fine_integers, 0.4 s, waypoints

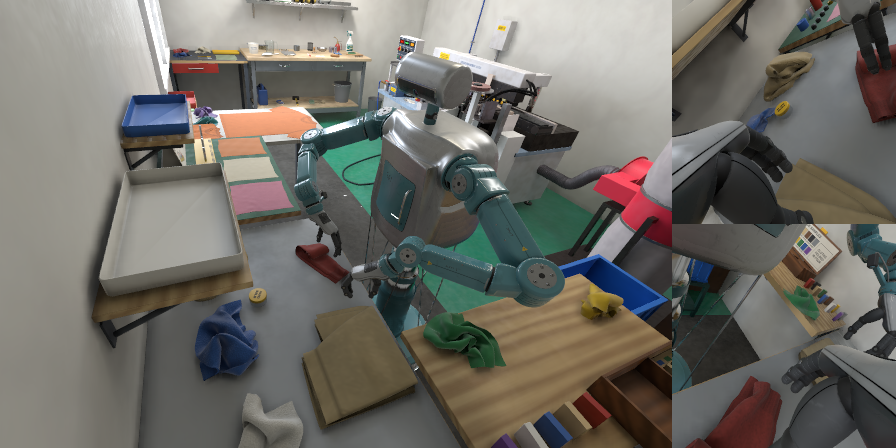R 359 -16 93, -2 6 -100, -35 93 6, 90, tips 15 -6 125, 21 99 126, 4 99 125. L 365 265 143, 0 0 -100, -88 48 0, 45, tips 15 -17 124, 21 -77 126, 4 -77 125. Base. Camera 721 806 860, -34 -73 -59, -92 37 7
35924,-1635,9264,5620,-30841,-900,9012,1505,-612,12456,2131,9925,12552,378,9875,12538,36543,26490,14282,-15966,27008,5,4516,1520,-1687,12447,2136,-7731,12585,420,-7674,12519,0,0,0

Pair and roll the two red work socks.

37388,-6013,9637,4165,-30862,-2281,8975,1514,-605,12460,2124,9918,12555,385,9812,12533,36547,26502,14280,-15967,27006,14,4503,1538,-1619,12462,2139,-7725,12588,372,-7737,12550,-4,-8,0
